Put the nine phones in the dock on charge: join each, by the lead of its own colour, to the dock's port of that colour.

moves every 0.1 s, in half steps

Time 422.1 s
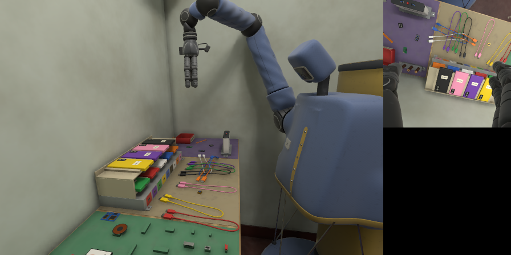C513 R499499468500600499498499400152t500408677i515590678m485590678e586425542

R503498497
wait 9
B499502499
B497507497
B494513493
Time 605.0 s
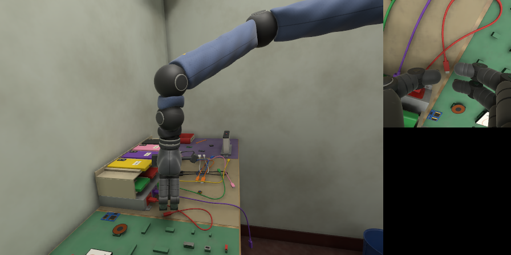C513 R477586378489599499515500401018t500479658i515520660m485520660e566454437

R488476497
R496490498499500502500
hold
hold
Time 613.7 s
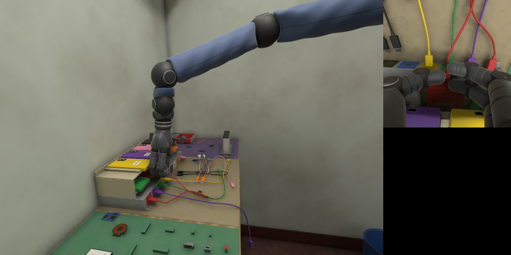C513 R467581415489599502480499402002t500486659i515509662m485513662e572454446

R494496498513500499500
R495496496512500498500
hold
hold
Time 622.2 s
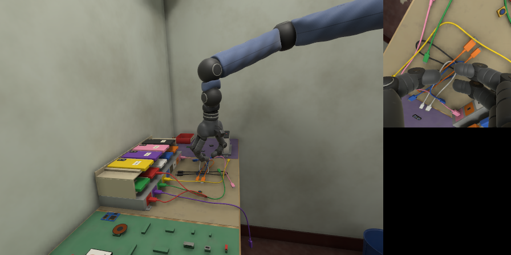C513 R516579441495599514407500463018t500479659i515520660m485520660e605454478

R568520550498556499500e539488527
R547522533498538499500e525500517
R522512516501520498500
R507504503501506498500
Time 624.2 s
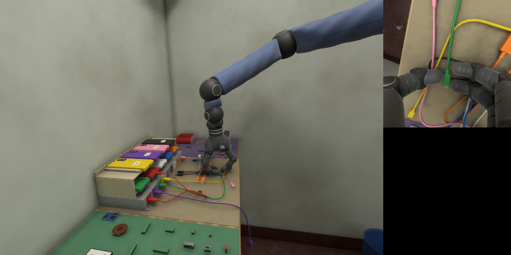C513 R525597444507599508401508489010t500484659i515516660m485515660e606462478

Ri500495500m500495500
Rt500504500i500495500m500495500
Rt500499500i500495500m500499500
Ri500495500m500500499
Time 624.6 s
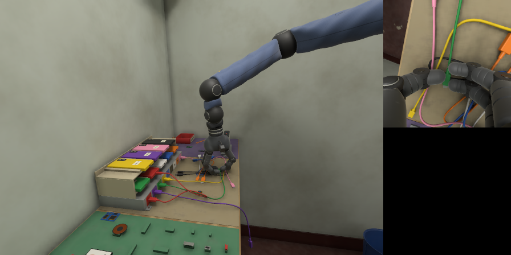C513 R525597444507599508401508489004t500486659i515510660m485513661e606462478

Rt500504497i500498498m500496498
Rt500511494i500494496m500492496
R501490498t500510495i500495496e496492498
R501474498502500501500t500510494
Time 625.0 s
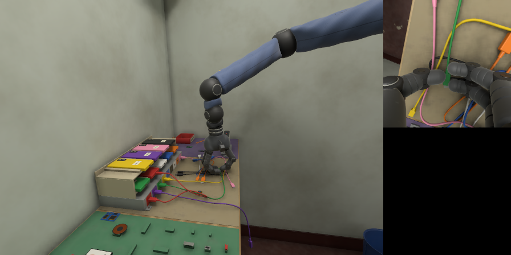C513 R525596444507599508401508489003t500486659i515510660m485513660e606461478

R502462496i500494496m500491496
R502460496503500499500i500493496
R501468498t500511493m500490495
hold
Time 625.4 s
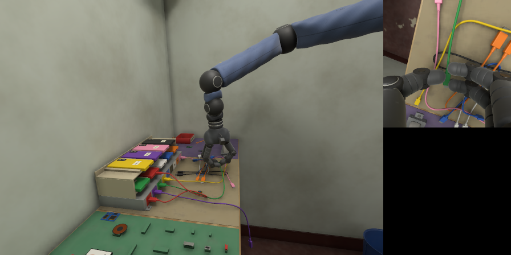C513 R525588444507599509401508489003t500486659i515510660m485513661e606457478

hold
Rt500512492i500492495m500489494
hold
R499484491504494502500
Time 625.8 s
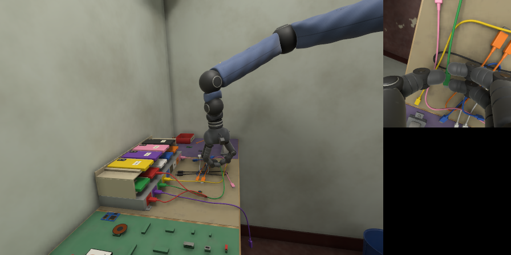C513 R525589444507599510401508488003t500486659i515510660m485513661e606457478

R496462479507486505500t500513491i500491494m500488493
R492440466508476506500
R489424454510466506500t500514491i500490494m500487493e487446490
R484418444512460507500
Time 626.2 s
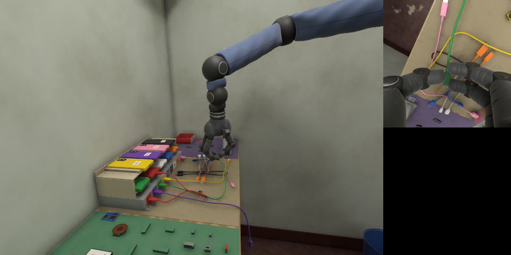C513 R522575436499599517405505468003t500486659i515510660m485513661e604448477

R480422440512458507500t500515490
R474430433510456508500t500516489i500489493m500486492e474434474
R469438429508456508500e467424465
R467444423506456507500e469442465
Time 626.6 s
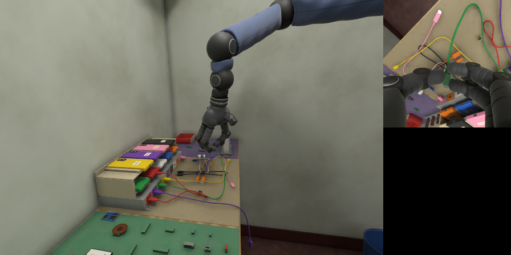C513 R515560421486597522421503438003t500486659i515510660m485513661e598433471

R466450421503454508500e478462474
R461456421503454508500t500517488i500487492m500484491e479474476
R454464423501454507500e479488478
R446486426499456502500
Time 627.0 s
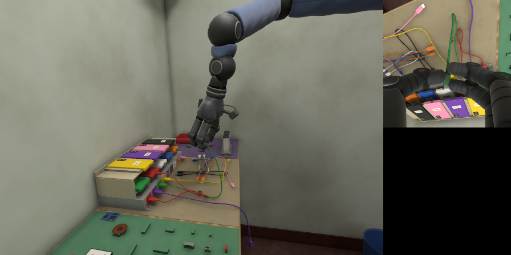C513 R505552404475595517448501415003t500486659i515510660m485513661e592426464

R438510431496460498500t500519487e468536478
R431530441494466493500i500486491m500483490
R430548454494472489500
R433556463494478489500
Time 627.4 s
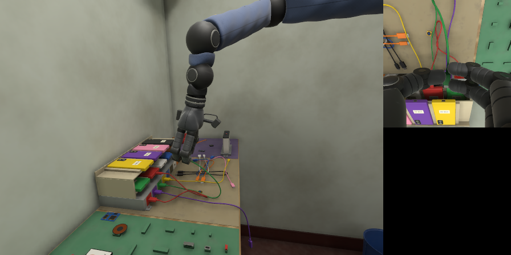C513 R490561393479597508470501405003t500487659i515510660m485513661e582434456

R440556473496484490500
R448554485497486492500e458540455
R455552494499492493500
R458552502498496495500
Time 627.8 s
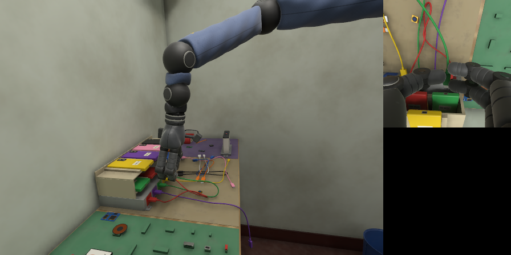C513 R478573390485599504479500402003t500487659i515510660m485513661e572442446

R460550507500498496500
R463540511500500496500
R465522507
R476510505
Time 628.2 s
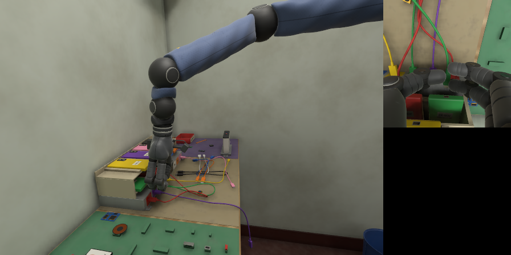C513 R470581393489599503479500402003t500487659i515510660m485513661e567450439

R491500501
hold
hold
hold
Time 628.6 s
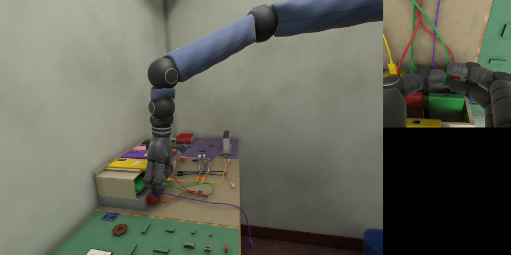C513 R469581393488599503479500402003t500487659i515510660m485513661e566450438

R486498498
R475500498499498502500
R477500499
R483498499
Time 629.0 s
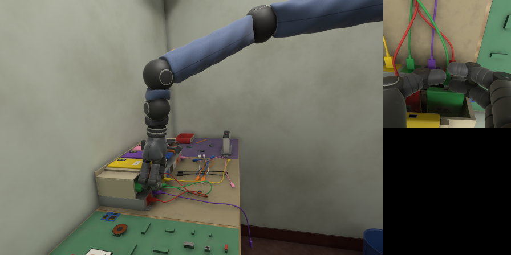C513 R465582393487599502480500402003t500487659i515510660m485513661e565451436

R487496499
R492496499
R494496500t500517488i500493497m500477486
Rt500512493m500475483
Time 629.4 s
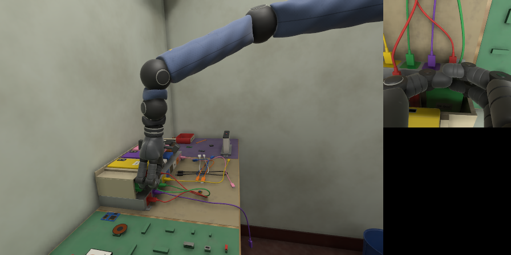C513 R463581394487599502480500402000t500496652i515503654m485511663e564452434

R501498498t500510496m500481487
Ri500492498
Ri500491498
R504498495t500510496m500482486e496500494
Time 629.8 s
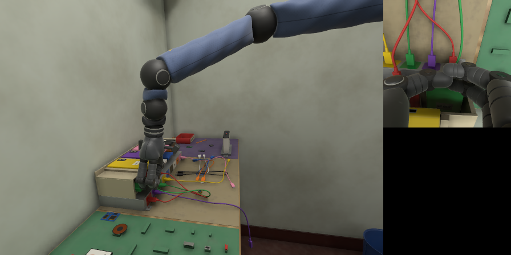C513 R463581394487599502480500402000t500497652i515503655m485510664e564452434

R518496492
R533494488i500490497
R541494485500498500500t500511495
R543498481501494498500
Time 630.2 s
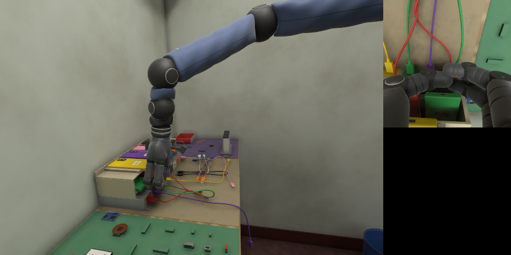C513 R470581391487599502481500402000t500497653i515503655m485510664e566450438

R541504474501482498500
R537510463501468498500i500489496m500481485
R534514460499460497500e498496499
R531516461498458499500e497496492
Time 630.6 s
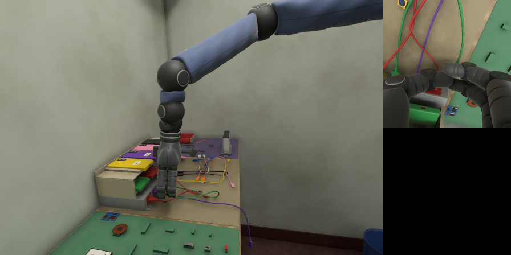C513 R477584384488599499506500400000t500497653i515503655m485510665e567449439

R531522463500460500500
R531528467501462498500
R524528478500466496500
R521536481500472496500
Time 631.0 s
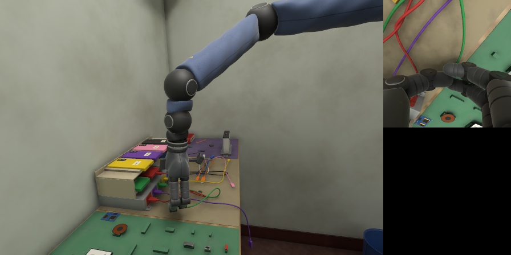C513 R483591378490599496533500406000t500497653i515503655m485510665e566449438

R514536488501484498500
R507528494500494500500m500483488
R503514497t500504498i500496499m500489491
R501502498t500492503i500507503m500502495
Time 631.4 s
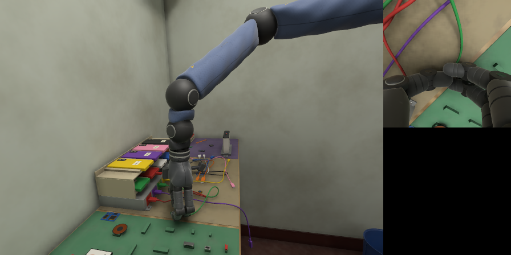C513 R485596377491599496538500408000t500497653i515504655m485510665e566453437

Rt500483506i500515505m500510497
Rt500482506i500515504m500511496
Rt500483506i500511503m500508499
Rt500488503i500505501m500503499
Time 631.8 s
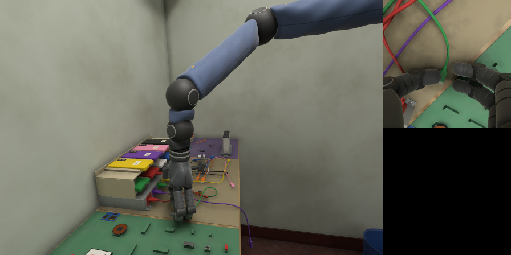C513 R485597377491599496538500408019t500477659i515518660m485520661e566453437

Rt500498500
R501494498t500503499
R501482498
R498470499500504500500e499482502
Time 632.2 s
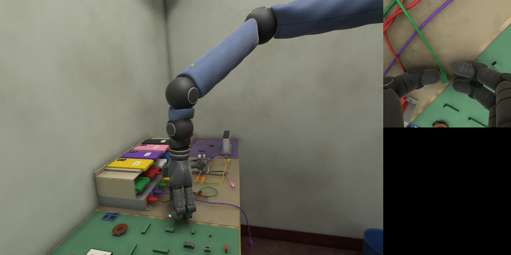C513 R484594377491599496538500407019t500478659i515519660m485520660e566452437

R490458498499516502500
R484450496500526504500
R484454496500528504500
R486460498498524504500
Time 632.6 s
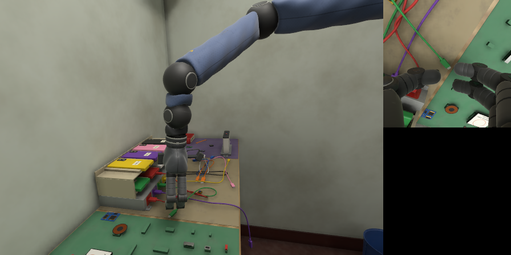C513 R481585377487599497520500402019t500479659i515519660m485520660e567448438

R492478499499514502500
hold
hold
hold
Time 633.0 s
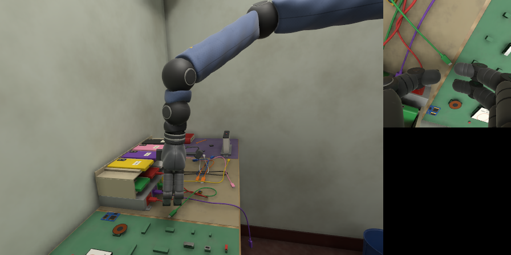C513 R480583377487599498516500401019t500479659i515519660m485520660e567447439

R501496498500484500500
R501492498500466500500
R500490500500452500500e498478495
R498490499500440500500e496470490
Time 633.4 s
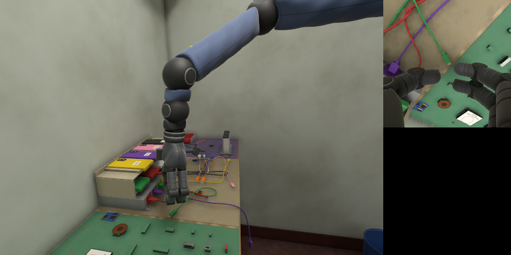C513 R480582377488599494544500410019t500479659i515519660m485520660e567444439

R498490499500434500500
R500494500500438500500
R497502501500450500500
R500510500500464500500
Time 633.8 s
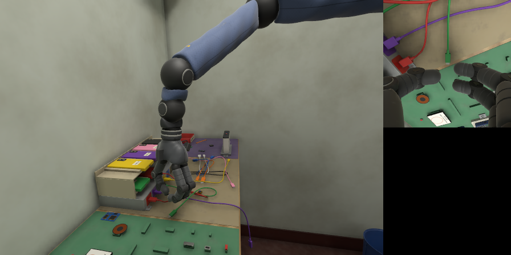C513 R479582377492599489578500437019t500479659i515519660m485520660e566439436

R501508498500480500500
hold
hold
hold
R506522500504502500500t500501499i500499499m500499499
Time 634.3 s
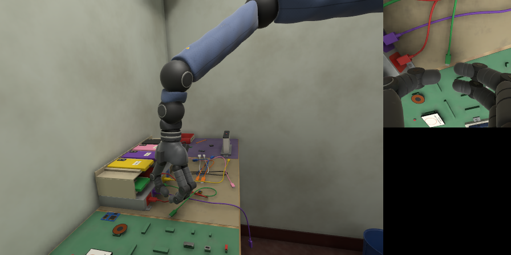C513 R480583377492599489581500441019t500479659i515519660m485520660e566439435

R509548504509504499500t500504498i500497498m500497498
R509556504509504499500t500501499i500499499m500499499e482534475
R508548506507504499500t500503499i500497499m500497499
R506538502t500506498i500495499m500495499
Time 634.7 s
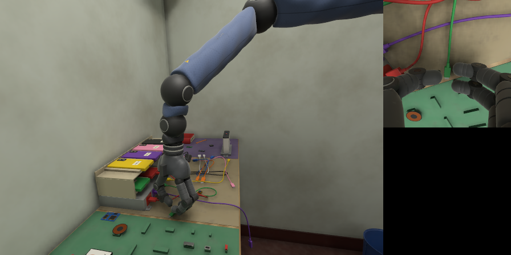C513 R481594379493600495579502439015t500481657i515518659m485518659e563444432

R505530498504502502500t500507497i500494498m500494498
R503512499t500498502i500502502m500502502
Rt500495503m500504502
Rt500494503
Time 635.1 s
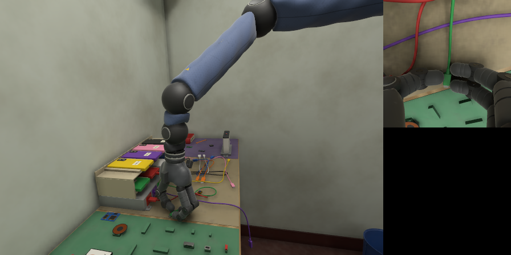C513 R482598379492600496579504438010t500483658i515514658m485517660e562447431

Rt500498501i500505503
R501500498t500505500i500499502m500496500
Rt500506500i500497502m500495500
Rm500495500
